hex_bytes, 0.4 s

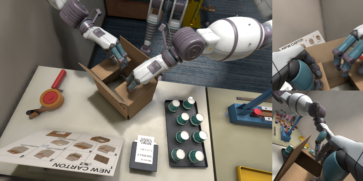R -63 526 405, 34 88 -32, 65 -47 -60, 50, tips 21 23 153, 30 93 154, 6 94 154. L 6 532 317, -36 92 16, 67 13 73, 10, tips 21 -43 153, 30 -74 155, 6 -74 154. Base. Camera 784, 3 89 45, 100 -3 0

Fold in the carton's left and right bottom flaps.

80080080080080080095B80080080080080080080080080073B8606498927B18AAEA5800800800800800800800800800800800800
